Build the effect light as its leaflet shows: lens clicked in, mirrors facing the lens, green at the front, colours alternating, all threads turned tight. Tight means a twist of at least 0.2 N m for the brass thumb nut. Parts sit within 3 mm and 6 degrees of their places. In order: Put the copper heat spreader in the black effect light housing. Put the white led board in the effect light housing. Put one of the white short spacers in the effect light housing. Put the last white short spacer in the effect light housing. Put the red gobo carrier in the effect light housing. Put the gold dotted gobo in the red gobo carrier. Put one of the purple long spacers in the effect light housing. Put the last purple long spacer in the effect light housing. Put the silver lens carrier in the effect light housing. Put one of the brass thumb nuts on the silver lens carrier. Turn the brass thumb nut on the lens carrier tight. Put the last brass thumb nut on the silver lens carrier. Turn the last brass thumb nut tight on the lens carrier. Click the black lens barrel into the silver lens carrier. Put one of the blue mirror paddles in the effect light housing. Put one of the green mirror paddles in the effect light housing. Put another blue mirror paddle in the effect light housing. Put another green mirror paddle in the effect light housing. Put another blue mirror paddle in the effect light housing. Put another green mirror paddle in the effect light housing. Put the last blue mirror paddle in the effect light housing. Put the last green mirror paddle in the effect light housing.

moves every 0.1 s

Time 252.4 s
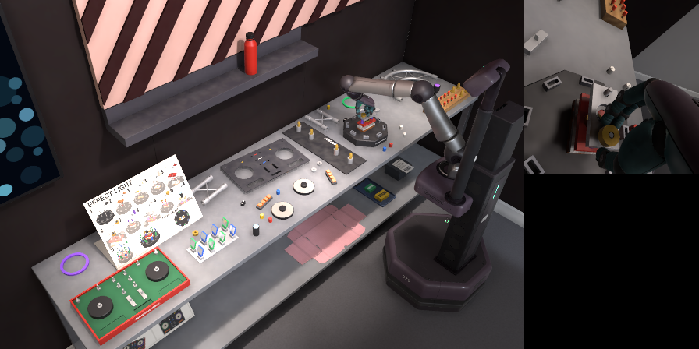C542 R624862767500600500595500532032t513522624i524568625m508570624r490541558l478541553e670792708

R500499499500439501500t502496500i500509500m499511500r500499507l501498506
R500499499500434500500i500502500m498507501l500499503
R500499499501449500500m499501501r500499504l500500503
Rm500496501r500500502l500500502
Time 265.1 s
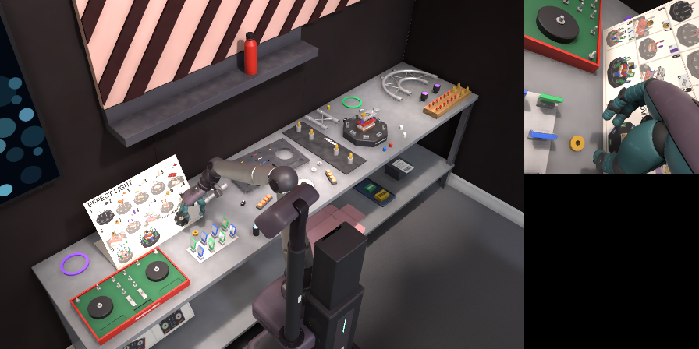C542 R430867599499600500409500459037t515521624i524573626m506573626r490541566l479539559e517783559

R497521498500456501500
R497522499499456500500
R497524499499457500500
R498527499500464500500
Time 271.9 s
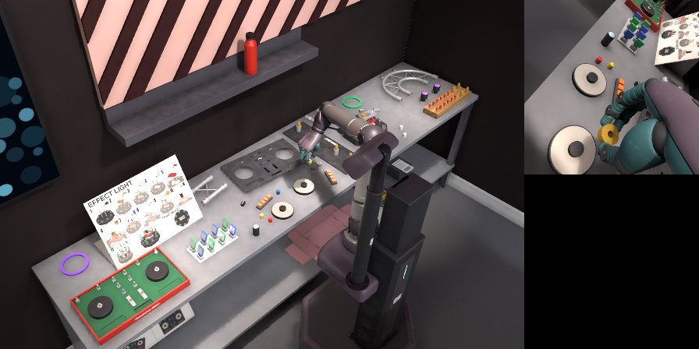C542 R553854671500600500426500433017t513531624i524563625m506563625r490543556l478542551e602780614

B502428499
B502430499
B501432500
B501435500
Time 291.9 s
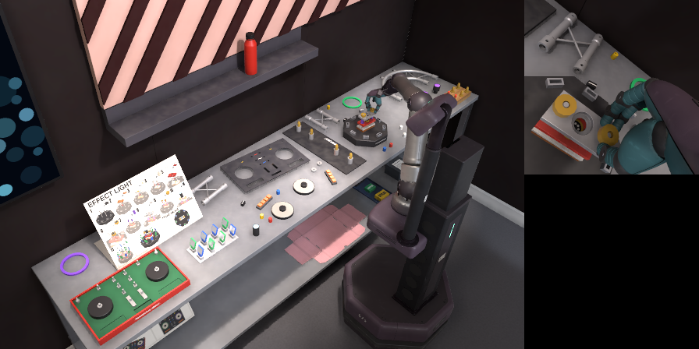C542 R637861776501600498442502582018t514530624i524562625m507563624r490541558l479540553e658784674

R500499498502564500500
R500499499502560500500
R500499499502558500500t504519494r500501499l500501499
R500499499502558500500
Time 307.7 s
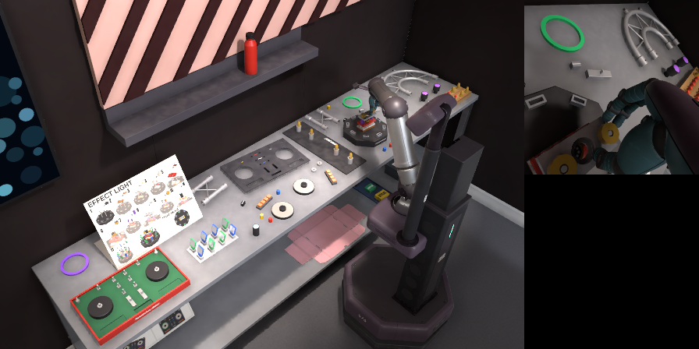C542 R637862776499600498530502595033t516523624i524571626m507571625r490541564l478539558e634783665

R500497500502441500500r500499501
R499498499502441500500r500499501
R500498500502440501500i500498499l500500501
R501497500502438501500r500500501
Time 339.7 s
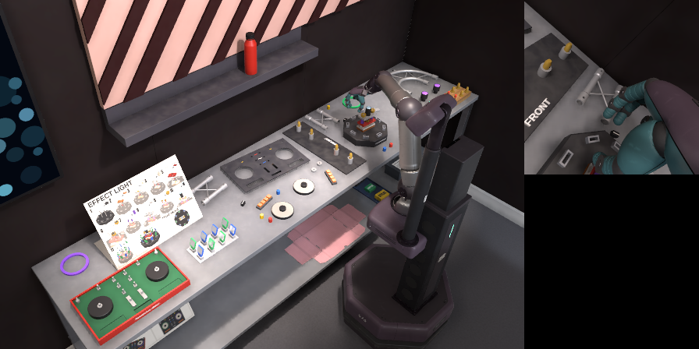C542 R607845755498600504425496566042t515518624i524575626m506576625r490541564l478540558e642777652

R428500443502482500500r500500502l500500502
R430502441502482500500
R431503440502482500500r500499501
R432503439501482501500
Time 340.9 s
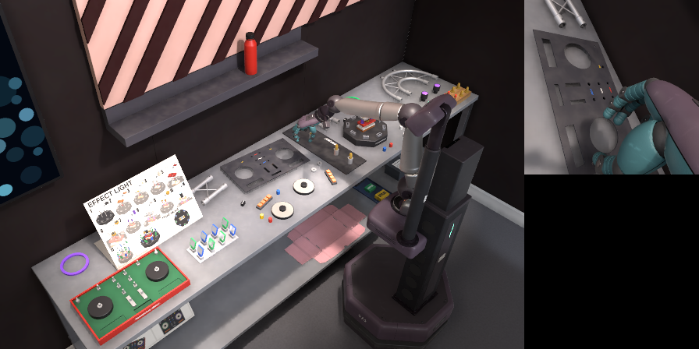C542 R543849698494600507401493513042t515518624i524575626m506576625r490540566l478540560e640776641

R441508431502482502500
R442509431502482502500
R443508430502482503500
R444509430502482504500
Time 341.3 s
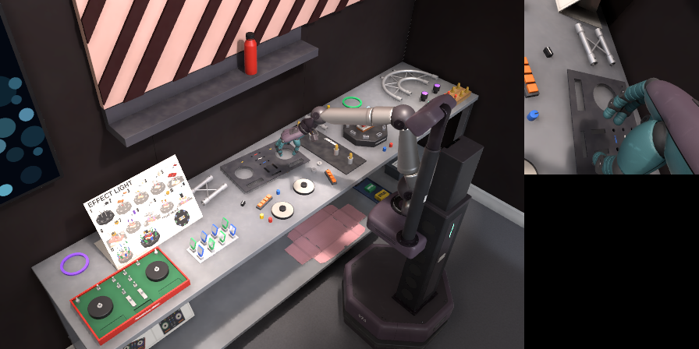C542 R524852677491599507401491494042t515518624i524575626m506576625r490540566l478540560e632778641

R445509429502482504500
R446510428502482504500
R447511427502482504500
R448512426501482505500e460517493
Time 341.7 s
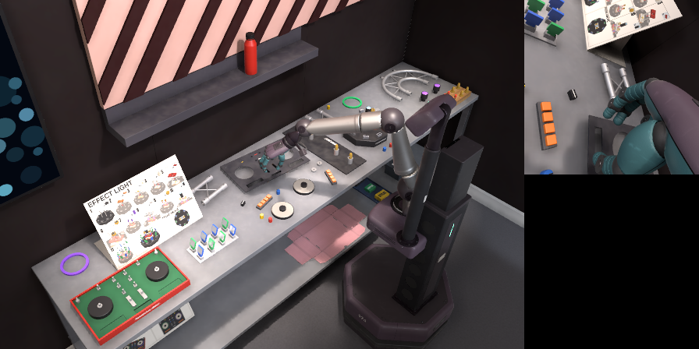C542 R506856655486599508404488474042t515518624i524575626m506576625r490540566l478540560e621781641

R450512426501482506500
R451512425502482507500
R452513425502483508500
R454514424502483508500
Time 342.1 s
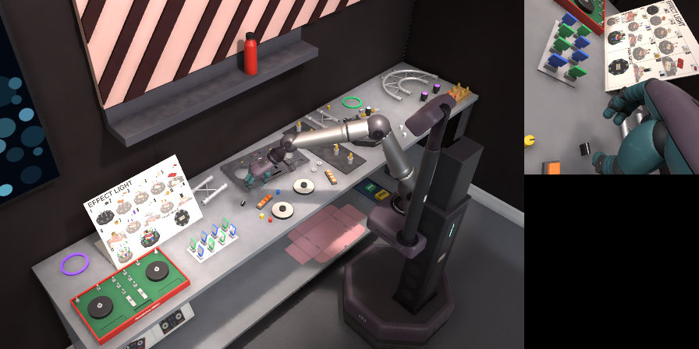C542 R490860631479598506412484456042t515518624i524575626m506576625r490540566l478540560e608788638

R456516424501483509500
R459518426501484510500
R463520431501485510500
R472522446500488508500
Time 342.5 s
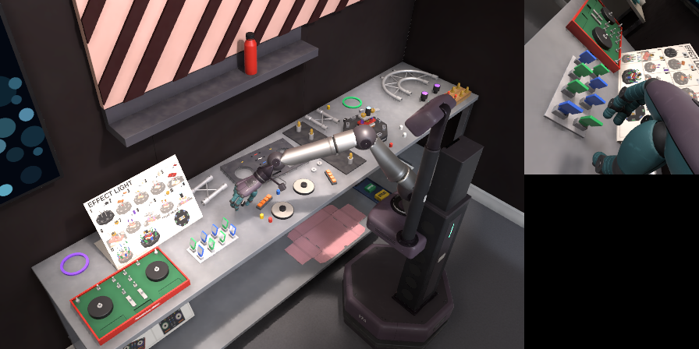C542 R476865608469595503423477441042t515518624i524575626m506576625r490540566l478540560e596797635

R482523463500492506500
R491517480
hold
hold
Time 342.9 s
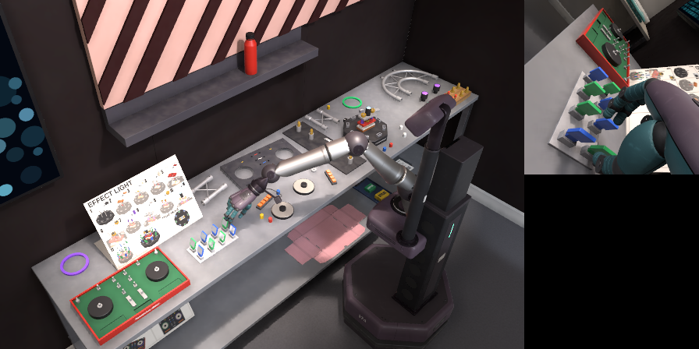C542 R471871599465594501428474436042t515518624i524575626m506576625r490540566l478540560e590803634

hold
R501500500
hold
hold
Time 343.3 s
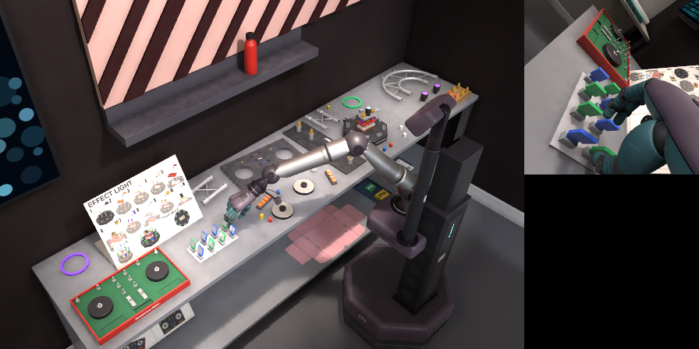C542 R470872598464593501428473435042t515518624i524575626m506576625r490540566l478540560e590803634

hold
hold
R502498501
hold
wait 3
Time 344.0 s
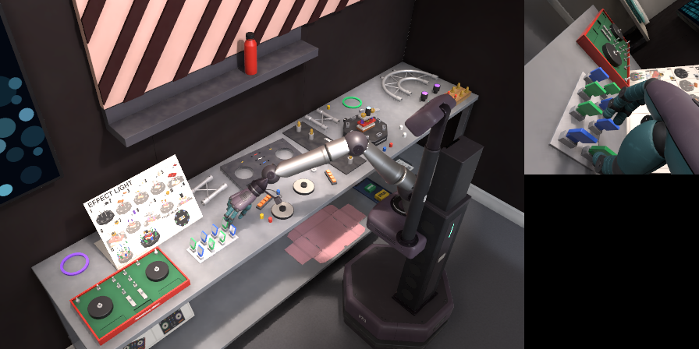C542 R471872599464593501428473435042t515518624i524575626m506576625r490540566l478540560e590803634

R499509497500499501500t500511500i500489500m500489500
R497520494t501505500i500497500m500498500l501500500
R496528492t500503500i500496500m500497500
R495528493500499500500t500503500i500496500m500495500
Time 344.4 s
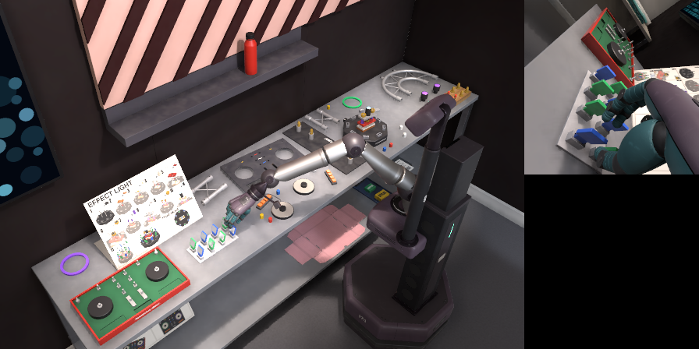C542 R469878597464593501429473435031t515524624i524570626m506571625r490540566l479540560e588806635

R497520495t500503500i500494500m500495500
Rt500504500m500495500
Ri500497499m500498499
Rt501510497i499494498m500494498r500500498l500500498
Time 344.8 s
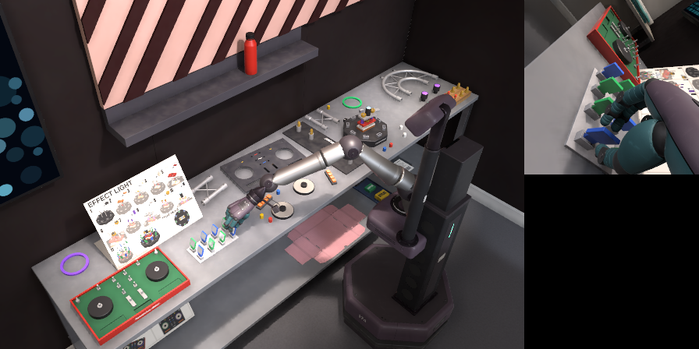C542 R469881596464593500429473434021t515528624i524563625m506565625r490540566l479540559e586808635

R501500500t500502499i500499499m500498499r499500500l500499500
Rt501507498i499497499m500497499r500501498l500500499
Rt500497501i500502501m500502501r500500501l500500501
Rt499499501i500499501m500498501
Rt499499502i501499501m500498501
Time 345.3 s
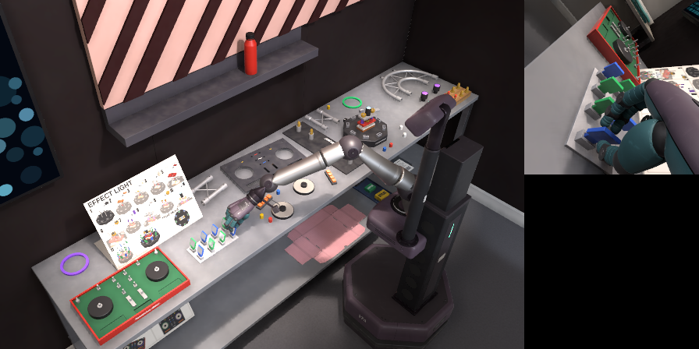C542 R468882596464593500429473434015t515531624i523561625m506562625r490540566l479539559e585809635

Rt499502501i500496500m500496500
Rt500503500i500496500m500496500
Rt500505500i500495500m500496500
Ri500496500m500496500
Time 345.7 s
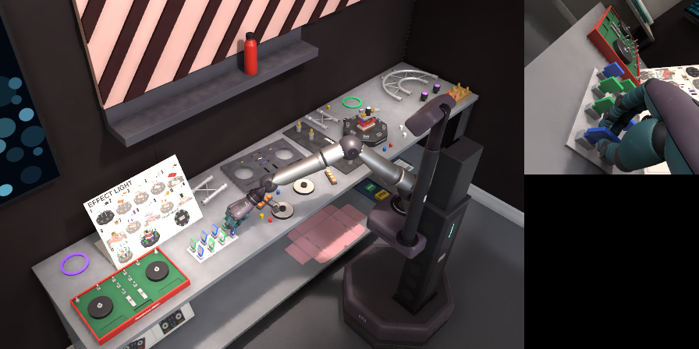C542 R468882596464593500429473434006t515535624i524556625m506557625r490540566l479539559e585809635

Rt500504500i500495500m500496500
Rt500504500m500496500
R501498500t500499500i500500499m500498500
R501496500t501506498i499497499m500499499r500500499
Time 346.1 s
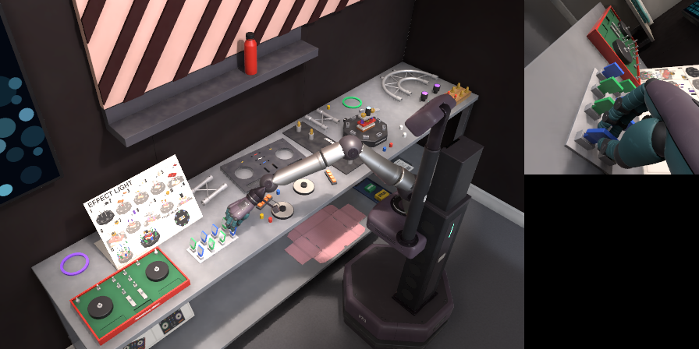C542 R468882596464593500429473434004t515535625i524555625m506554626r490540566l479539559e585809635

R501492500t501512496i499495498m500497498r500500497l500500498
R501486500t501516495i498493498m500495497l501500497e503496493
R502476501t501514495i498493497m500494497r500500497
R504467504t501514495i498492497m500493497r500500497l501501498
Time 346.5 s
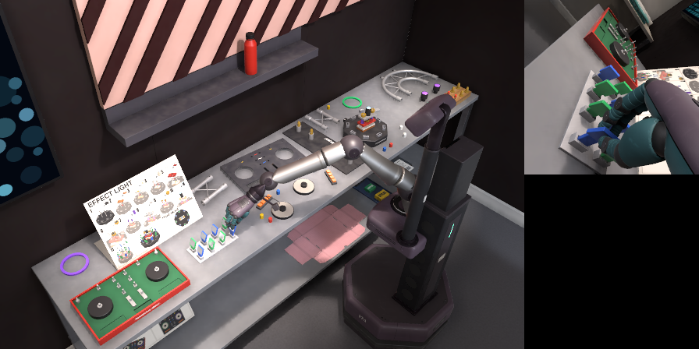C542 R469877596464593500430473434001t515538624i523554625m506555625r490540563l479539557e586807634

R513459518500502498500r500500497l500500498
R523456534500504496500r500500497l500500498
R535459551500506495500r500500497l500500498
R544464561499507494500
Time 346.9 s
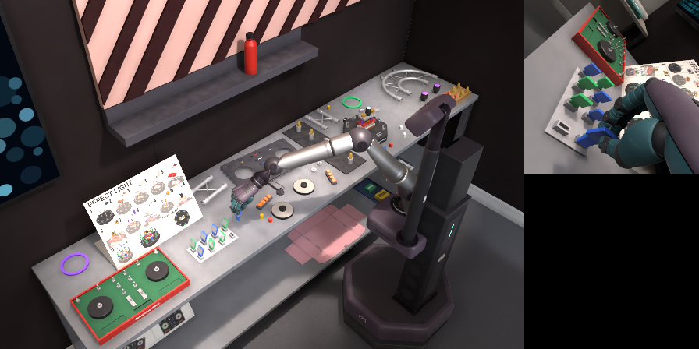C542 R475865607467594502426475437001t515538624i524554625m507555625r490540559l479540554e594799635

R551472568499508494500m499493496r500501498l500501498
R554478570499509494500e548466518
R557483570500509494500
R558486570500509494500r499501499l500501498
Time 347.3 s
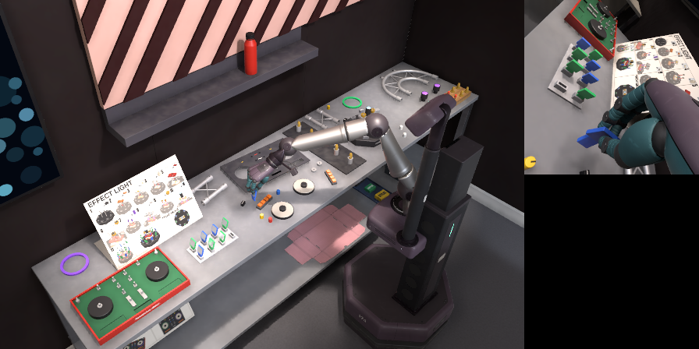C542 R492858628473596503419479445001t515538624i524554625m507554625r490541558l478541552e609788642

R560489570500509495500
R561490570499509495500
R562492569499509496500r500501499
R563493568499509496500
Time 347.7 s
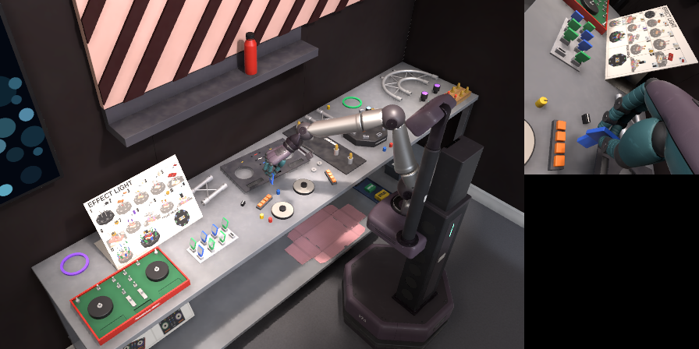C542 R511855651478597505413483453001t515538624i524554625m507554625r490542556l478542551e624781646

R564495567499509497500
R565496566499509497500
R566497565500509498500
R566497564500509498500
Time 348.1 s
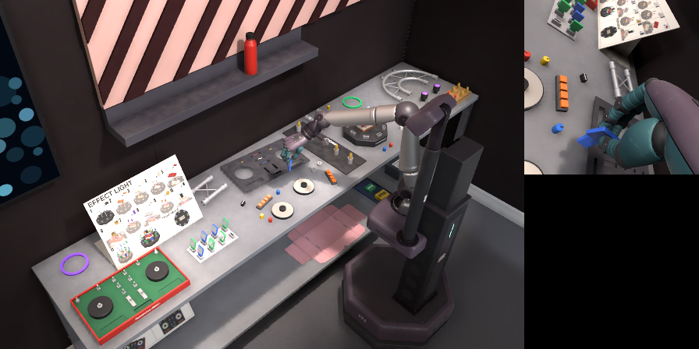C542 R530854671481598506409484462001t515538624i524554625m507554625r490542556l478542551e637777646

R567498563500509498500
R568499563500509498500
R569499562500509499500
R570500561500510500500
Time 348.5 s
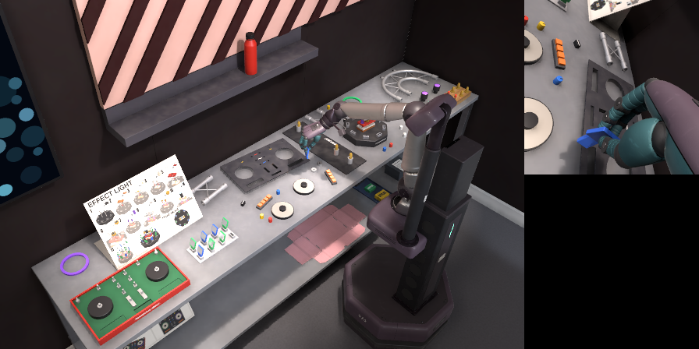C542 R551853691483598508405485472001t515538624i524554625m507554625r490542556l478542551e646775643

R571501560500510500500
R571501559500510500500
R572502558500509501500
R572502558501509501500
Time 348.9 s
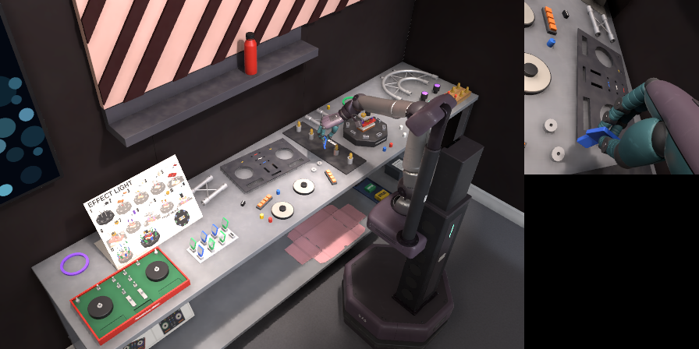C542 R573854710483598510403484482001t515538624i524554625m507554625r490542556l478542551e649775643

R573503557501509502500
R574504556501509502500e497503517
R575505555501509502500
R575505553502509502500
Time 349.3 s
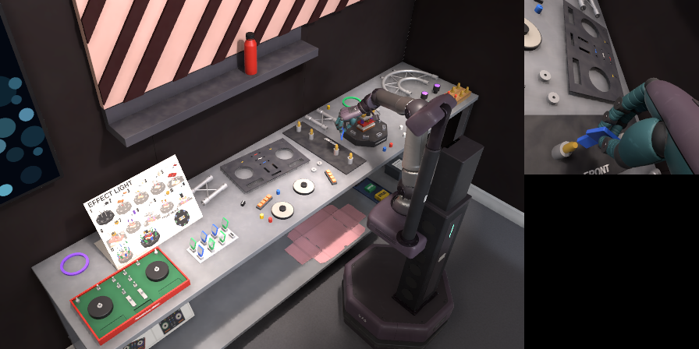C542 R596855728481597513402482491001t515538624i524554625m507554625r490542556l478542551e649775647

R576506552503509502500
R577507551503509503500
R578508550503509503500
R578509549503509504500
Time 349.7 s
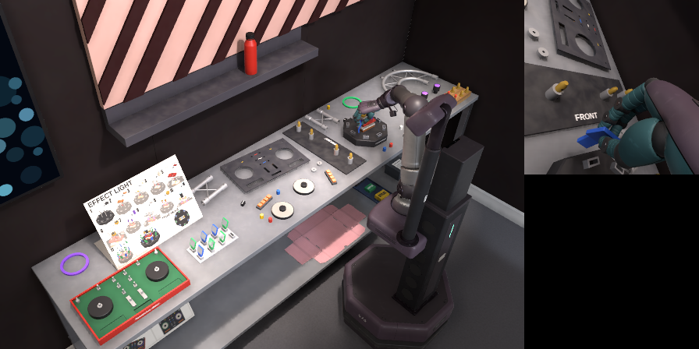C542 R619857745480596517402479500001t515538624i524554625m507554625r490542556l478542551e649778657

R579510548504509504500
R579511546505510504500t502513495r500501499
R578514543505509504500
R573516538505509504500
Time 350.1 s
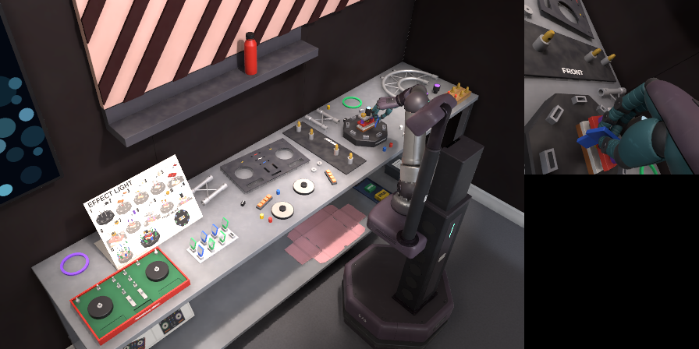C542 R644861760477594524404474509001t515538624i524554625m507554625r490543556l478542551e654783671

R558519529504506504500e519521536
R541520519503505503500
R523515510
R512509504
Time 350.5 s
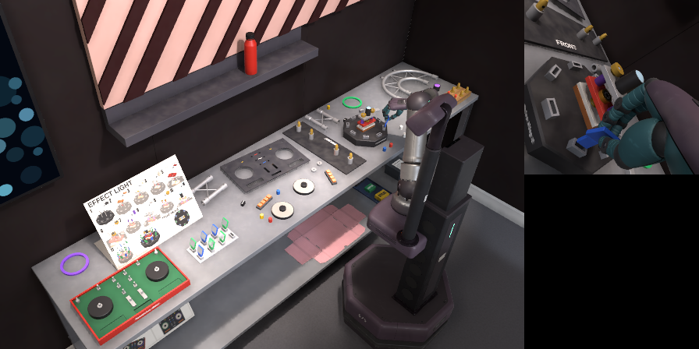C542 R656867766475593528405471513001t515538624i524554625m507554625r490543556l478542551e659789681

R504503501
R501500499501500500500
R500499499
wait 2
R499500500499500501500
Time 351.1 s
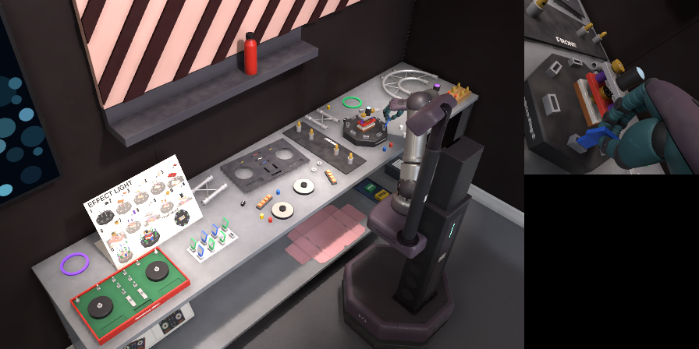C542 R657867766475593528405471513001t515538624i524554625m507554625r490543556l478542551e660789682

R498501501
R498503502499501501500
R498504502
R497504503
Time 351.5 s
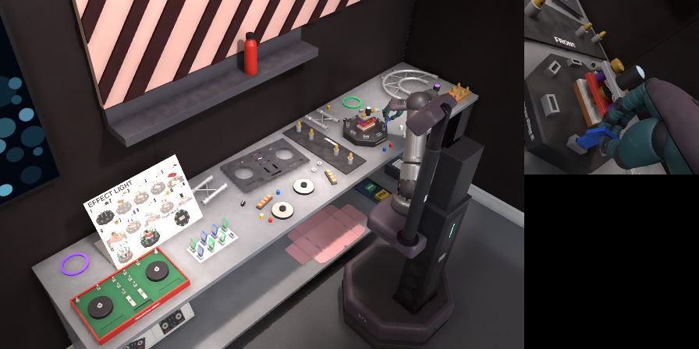C542 R656868767475593528405470514001t515538624i524554625m507554625r490543556l478542551e660790683

R497504502
R498505501
R500507500
R501508499
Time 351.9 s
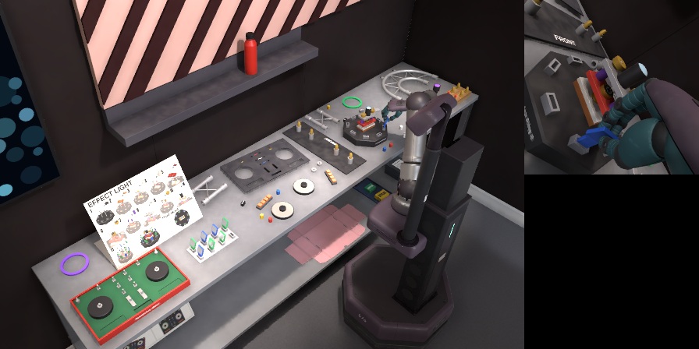C542 R656870768475593527406470514001t515538624i524554625m507554625r490543556l478542551e660790684

R501509499
hold
hold
R500501499
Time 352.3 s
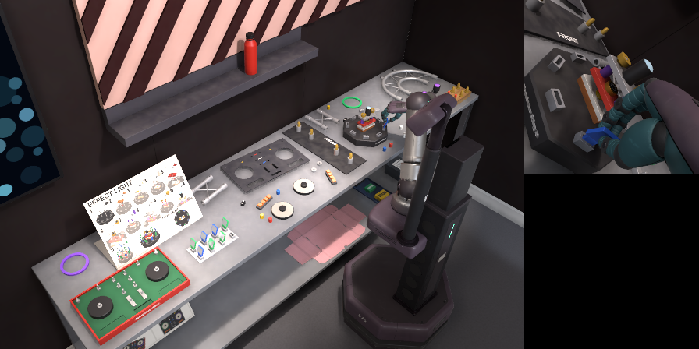C542 R656872768475593527406470514001t515538624i524554625m507554625r490543556l478542551e660791685

hold
hold
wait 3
R500499498
hold
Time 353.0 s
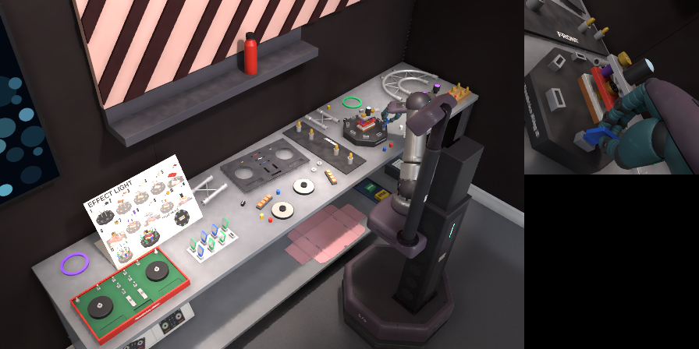C542 R656873768475593527406470514001t515538624i524554625m507554625r490543556l478542551e660791685

hold
hold
Rt502510497i499495498m499494497
Rt501503499i500498499m500498499
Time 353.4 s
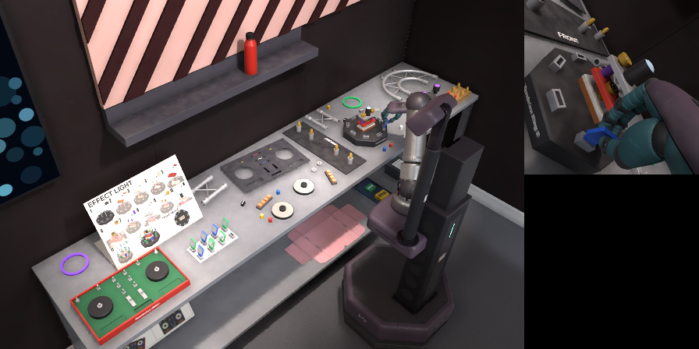C542 R656873768475593528406470514002t515538624i524554625m506554625r490543556l478542551e660791684

Rt500499500i500501500m500501500
R500498499t500497500i500503500m500503500
R502488499t500495500i500505500m500505500
R502478496499499500500t500492500i500510500m500509500r500498504l500499504
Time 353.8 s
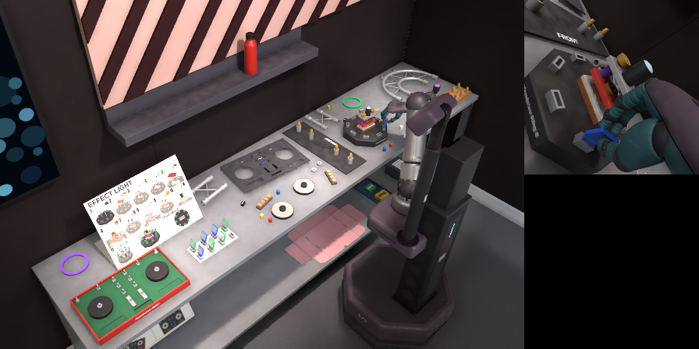C542 R656871768475593527406470514010t515533624i524558625m507558625r490543556l478542551e660791684

R490470487497498498500t500495500i500507500r500499503l500499503
R473469475495496495500r500498507l501498506
R453473462492494492500r500499504l500500503
R440479452491492491500l500500503
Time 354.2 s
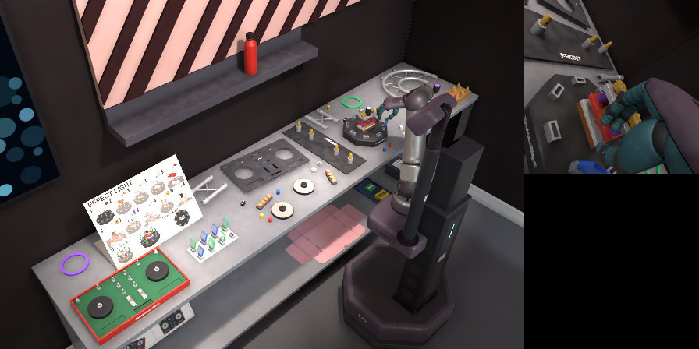C542 R647862760479595521404476511020t515529624i524564625m507565625r490540562l478540556e657786677

R433485446491491490500r500500502l500500502
R431489443492491490500r500500502
R430491442493491491500r500500502
R430492442493491492500r500500502l501500501
